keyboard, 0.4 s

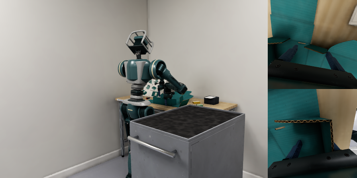R 364 520 2331, 2 100 3, -70 3 -72, 74. L 327 456 2559, 2 100 2, 72 -3 70, 97. Base. Camera 533, 0 14 99, 100 3 0

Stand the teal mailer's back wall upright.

R> x4 L> a29 r19 s28 x2
